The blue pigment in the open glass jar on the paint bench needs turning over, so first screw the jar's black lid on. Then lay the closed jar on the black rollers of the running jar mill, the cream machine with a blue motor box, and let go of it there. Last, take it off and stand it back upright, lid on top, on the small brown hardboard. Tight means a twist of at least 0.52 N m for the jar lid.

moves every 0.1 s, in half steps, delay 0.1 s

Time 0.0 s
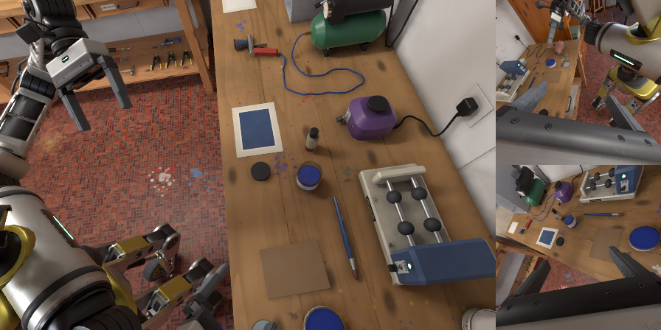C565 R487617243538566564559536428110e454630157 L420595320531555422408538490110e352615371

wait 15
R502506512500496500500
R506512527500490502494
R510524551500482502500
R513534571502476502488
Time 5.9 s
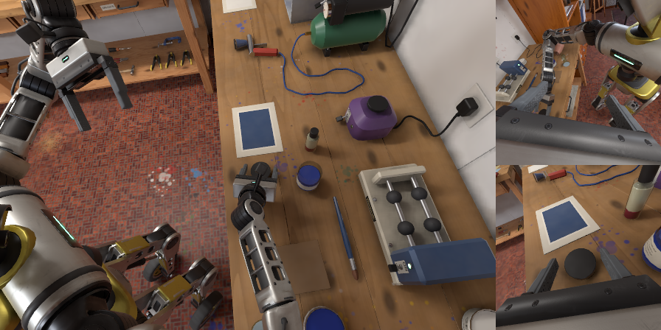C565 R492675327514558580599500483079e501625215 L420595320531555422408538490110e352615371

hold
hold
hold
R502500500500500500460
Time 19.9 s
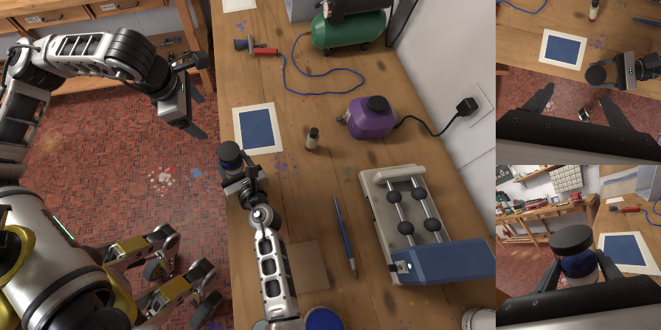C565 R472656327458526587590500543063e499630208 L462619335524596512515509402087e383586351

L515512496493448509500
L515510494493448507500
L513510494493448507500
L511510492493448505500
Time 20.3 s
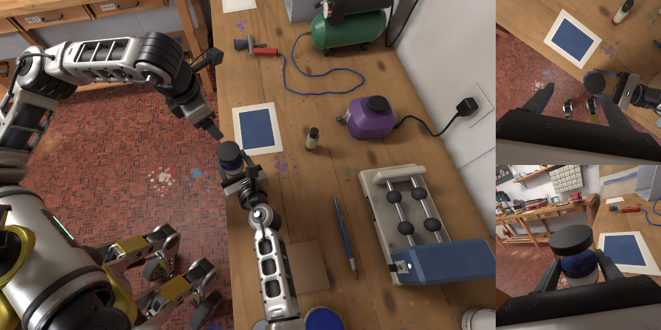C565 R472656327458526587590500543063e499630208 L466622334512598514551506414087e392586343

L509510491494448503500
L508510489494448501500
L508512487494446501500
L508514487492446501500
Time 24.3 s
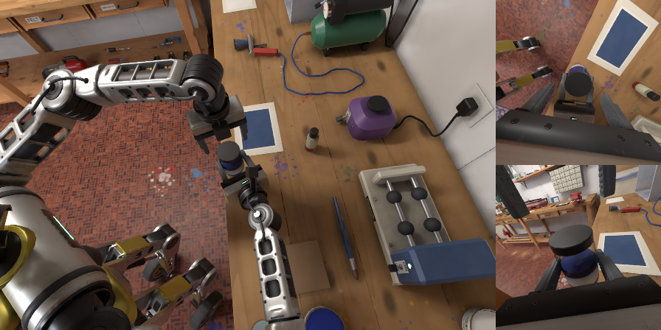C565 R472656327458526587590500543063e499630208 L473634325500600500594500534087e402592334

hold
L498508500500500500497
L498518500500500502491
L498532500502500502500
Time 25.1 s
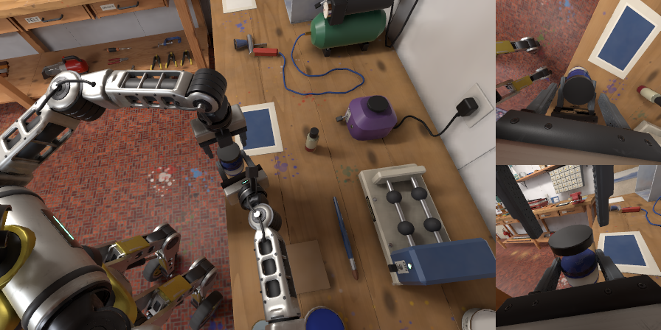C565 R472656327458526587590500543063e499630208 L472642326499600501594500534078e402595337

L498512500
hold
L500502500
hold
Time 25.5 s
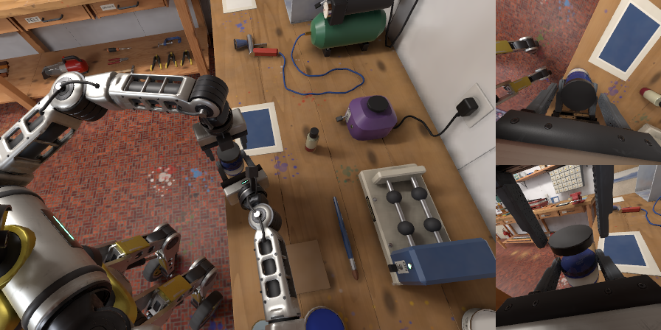C565 R472656327458526587590500543063e499630208 L472645326500600501594500534078e402597338

L500500498500500500460
L500500500500500500460
L500500500500500500460
L500500500500500500490
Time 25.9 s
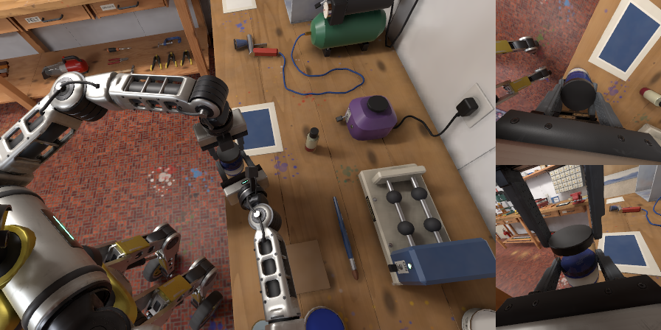C565 R472656327458526587590500543063e499630208 L472645326500600501594500534061e402597338

L498498500500514500490
L498498500500538500490
L500500500500566502500
L500500500500592502500
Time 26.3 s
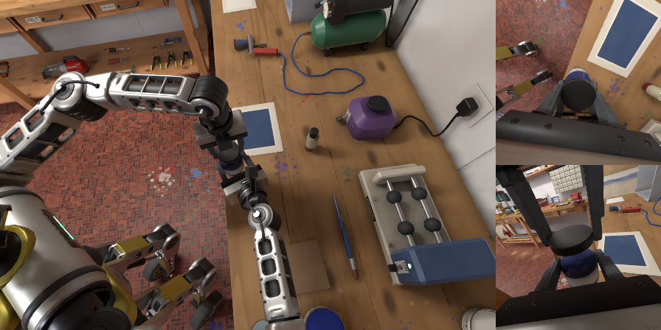C565 R471656327458526587590500543063e499629209 L472645326500600501598500522060e402597338

L498500498500606502500
L498500500498610502500
L498500500498612502500
R502500500 L498500500500612502500
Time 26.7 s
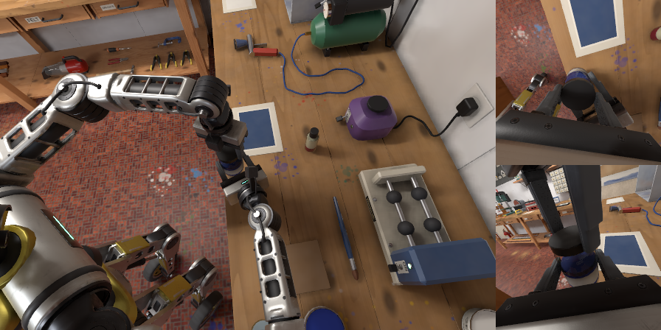C565 R471656327458526587590501543063e499630208 L473645326500600501587500451060e402598338

L496500501500610502500
L496500501500610502500
L498500500500612502500
L498500502501612504500
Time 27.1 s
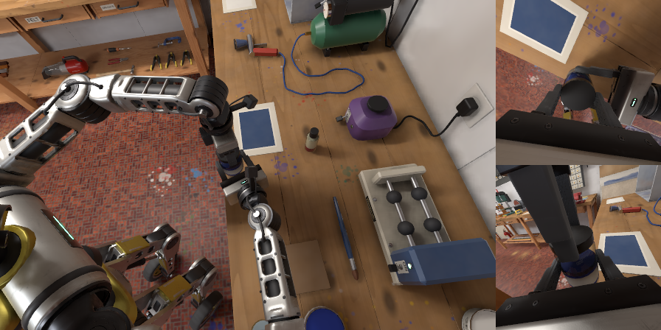C565 R471656327458526587590500543063e499630209 L473645326500600500524500403060e402600338

L496500503503612504500
L496500503502610502500
L496500503502610502500
L498500502500612502500
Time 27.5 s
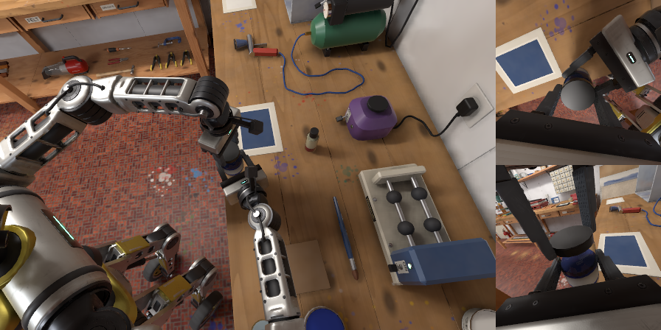C565 R471656328458526587590500543063e499630209 L472645325500600500445500417060e402601338

L499500504500612502500
L499500504502610502500
L499500504502610500500
L499500504500612502500
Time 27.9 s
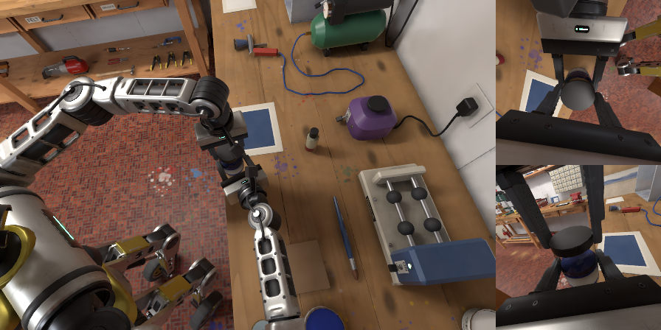C565 R471656328458526587590500543063e499630209 L472646325500600500404500474060e403602338

L499500504500608502500
L498500502500600500500
L498500502502590500500
L498500502502578502500
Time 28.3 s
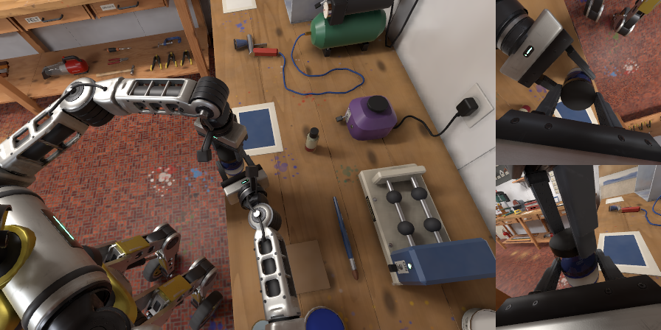C565 R472656328459526587590501543063e499630209 L472646325500600500419500558060e402602339

L500500502500564502500
L498500502500552502500
L498498502502544500500
L498498502502540502500
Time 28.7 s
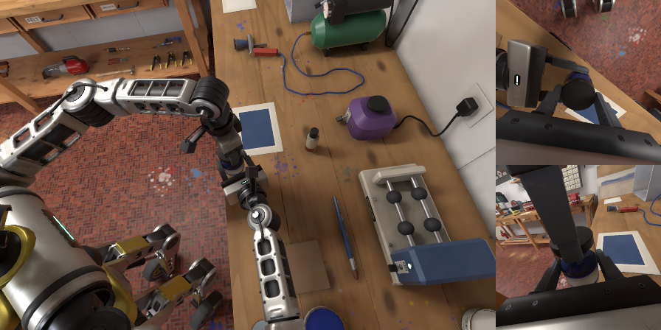C565 R472656328460526588591501541063e499629208 L473646325500600500450500587060e403603339

L498500500500534502500
L498500500500530502500
L496498501500524502500
hold
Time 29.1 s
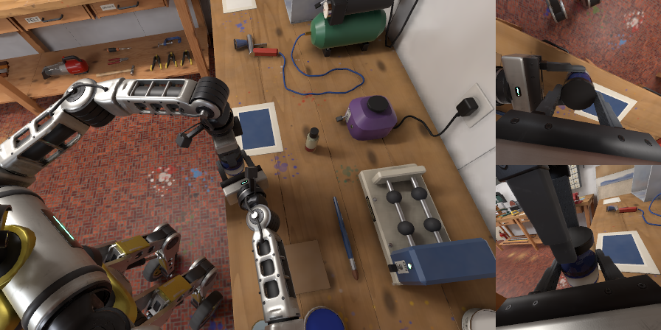C565 R472656328461526588592500540063e499629208 L473646326500600500473500596060e403603339

hold
hold
hold
hold
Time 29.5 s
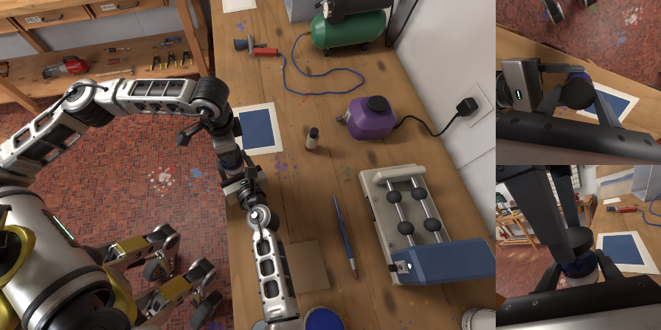C565 R472656328461526588591500540063e499629208 L473646326500600500477500597060e403603338

hold
hold
hold
L500500500500500500500
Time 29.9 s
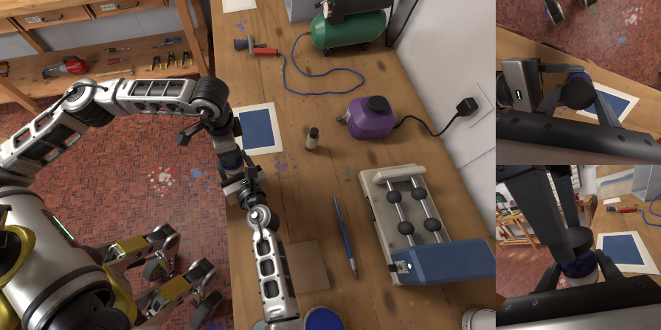C565 R472656328461526588591500540063e499629208 L473646326500600500477500597060e403603338

hold
hold
hold
L500500500500500500500
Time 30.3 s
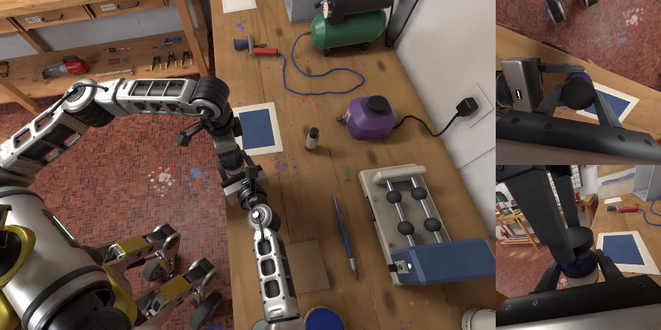C565 R472656328460526588591500541063e499629208 L473646325500600500476500597060e403603338

hold
hold
hold
L500500500500502500522
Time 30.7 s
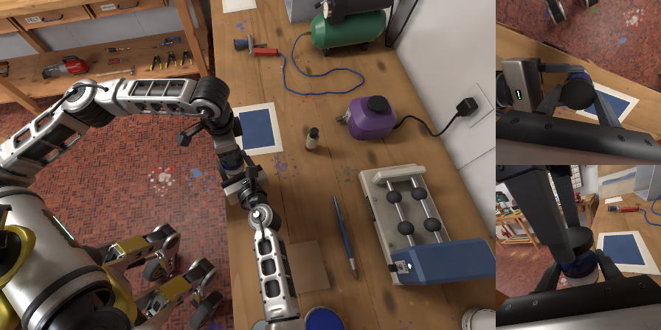C565 R472656327459526588591501542063e499629208 L473646325500600500475500597060e403603338

hold
hold
hold
hold
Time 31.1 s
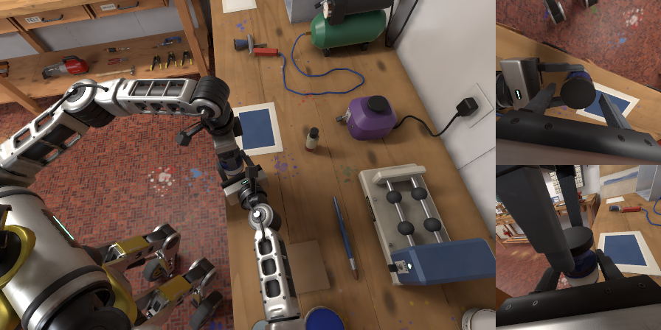C565 R471656327458526587590500543063e499630208 L473646326500600500476500597082e403603338

L498494500502502500500
L496484501502508500500
L496472503
L496462503500502498500
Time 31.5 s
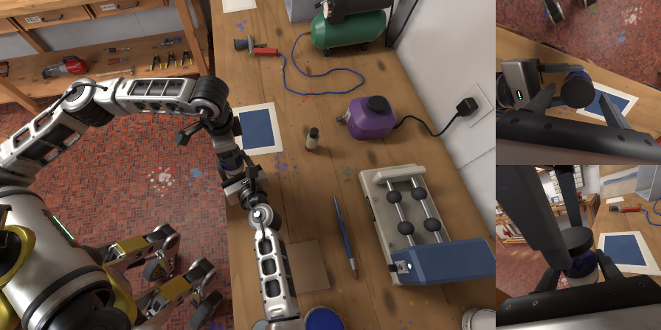C565 R472656327458526587590500543063e499630208 L472645326500600500478499598082e403602338

R508496497498502502500 L495462507501498494500
R519492491495506507500 L490468514502494488500
R539488480490514516500 L485478519501492482500
R560482468486522525500 L483486521500490478500
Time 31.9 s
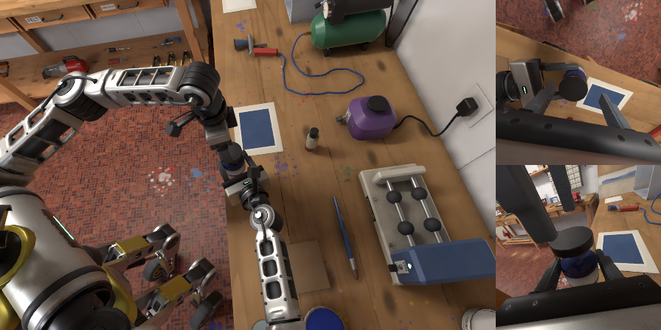C565 R473655326459526587591503541063e499629207 L471637327505600501477500597082e400599341

R575476462480528529500 L481490523500490478500
R581476461479532532500 L481490523500490478500
R581476461479534534500 L481490523500488478500
R577478461481534535500 L481490521500488478500
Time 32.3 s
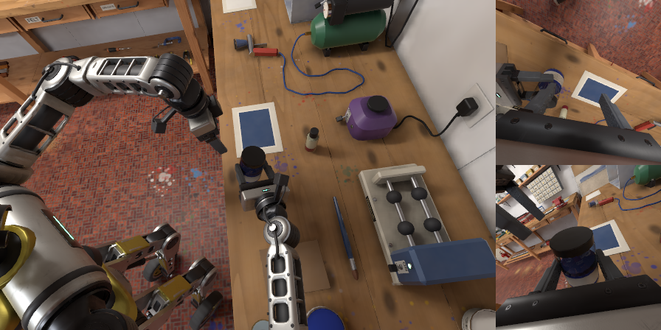C565 R488651319471531591594527521063e497622198 L467634332521598503471504595082e389599352

R573480464481534535500 L479490524500490476500
R570482467483534533500 L479488524500490476500
R566484469485534533500 L480488525500490478500
R564486470487536534500 L481488523500488478500
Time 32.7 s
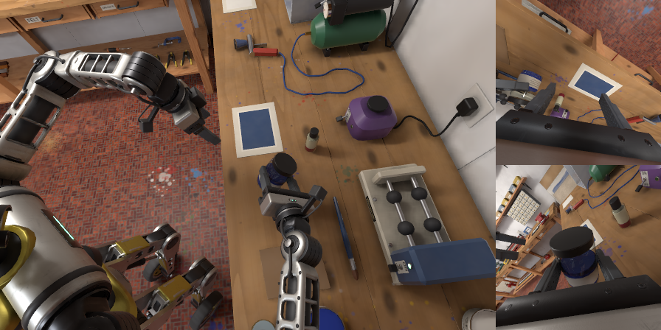C565 R504647311485538591586551493063e494618191 L463632337538592505464510593082e378600360

R558486472487538534500 L482490525500488478500
R555488475489538532500 L480488525500490478500
R551490478491538532500 L479488524500490478500
R547494478493540533500 L481488523500490478500
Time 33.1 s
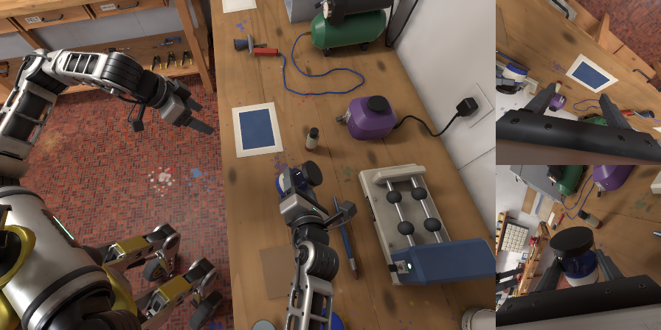C565 R517645305500544590565568466063e492617188 L459630343552585509458516590082e367603366

R543494479493540533500 L481488523500490478500
R540496482495542531500 L481488523500490478500
R538496484495542529500 L485490519501492482500
R534498486495544529500 L490494512500494490500
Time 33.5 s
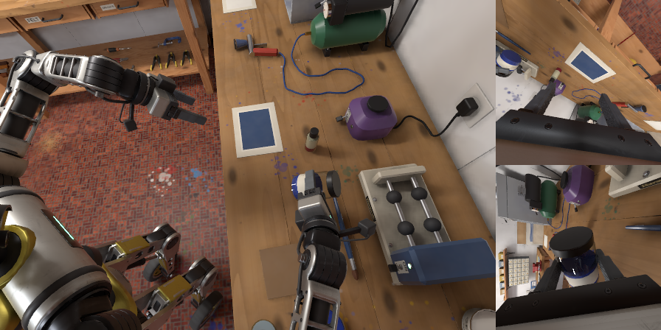C565 R526644300515551585535578448063e491616186 L455627348565575514455523586082e357606369

R532500487497544531500 L495496507499496494500
R530500487497544531500
R530500485496544529500
R532500485496544529500
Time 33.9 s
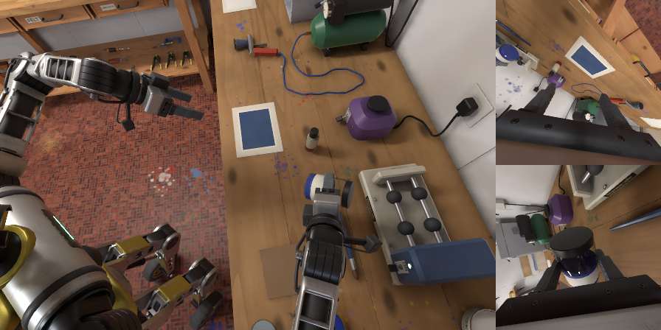C565 R534644297529558576499580440063e492616188 L454626350569571516454526585082e353607370

R532500485496542529500
R530500485496542529500e511486520 Le500502500
R528500485495544529500
R528500483495544529500
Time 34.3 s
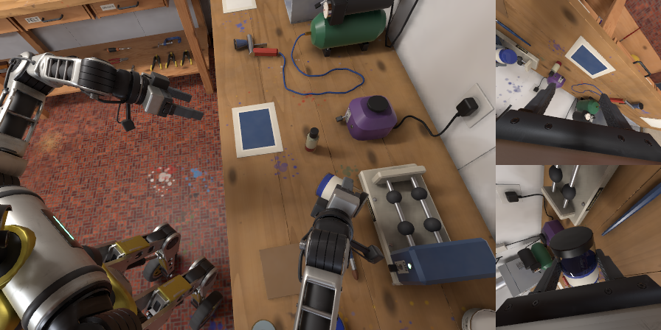C565 R540644294537566565467575442063e494614191 L454626350569571516454526585082e353607370

R528502483496544529500
R528502483496544529500
R526500484496542529500
R524500484496542529500
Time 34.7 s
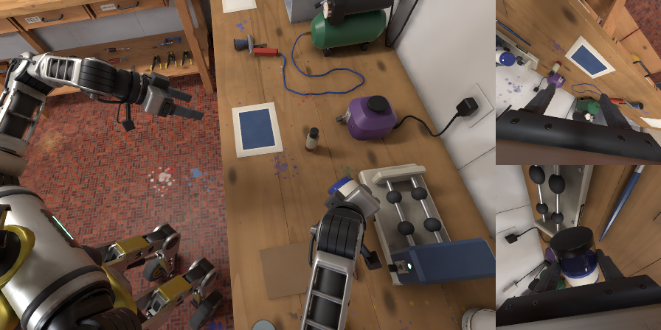C565 R546645290540578548432560459063e497612198 L454626350569571516454526585082e354607370

R524500484496542527500
R524500486496540525500e510484537
R518498489495532521500e507484531
R511498492496522515500e503490520
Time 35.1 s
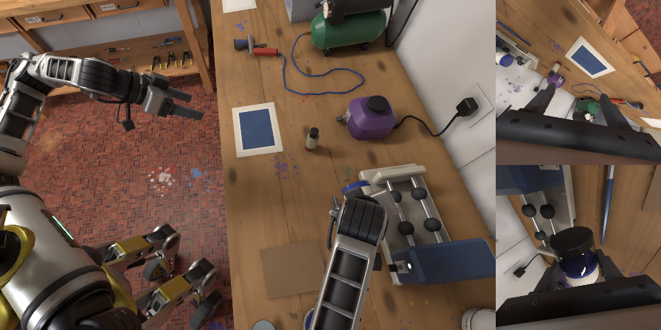C565 R552646287535587534411543482063e499609205 L454626350569571516454526585082e354607370

R505498495499512508500
hold
hold
R500498500500500498500
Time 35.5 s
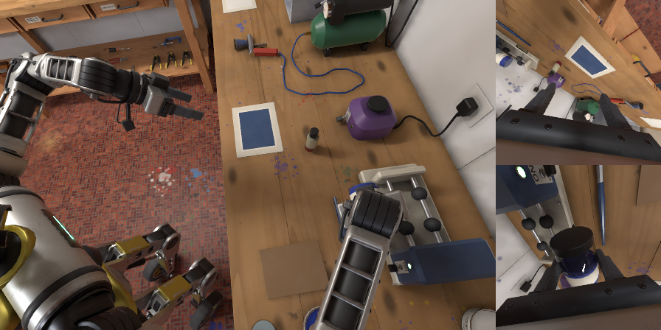C565 R553646286532590529407536491063e500608208 L454626350569571516454526585082e354608370

hold
hold
hold
hold
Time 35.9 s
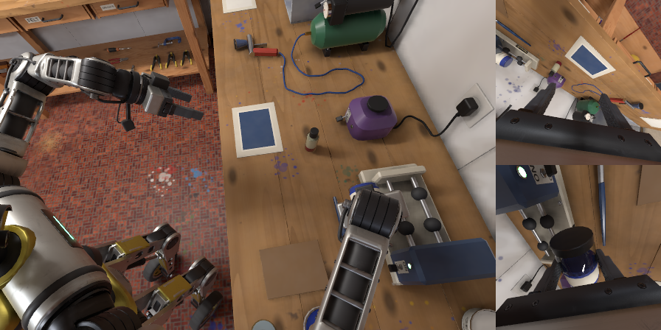C565 R554646286533590529407536491063e500608208 L454626350569571516454526585082e354608370

hold
hold
hold
hold
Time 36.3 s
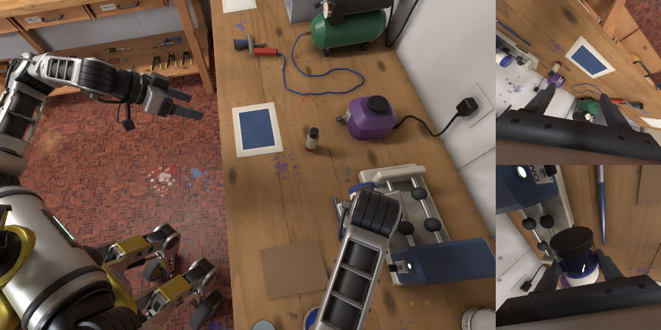C565 R554646286533590529407536491063e500608208 L454626350569571516454526585082e354608370

hold
hold
hold
hold
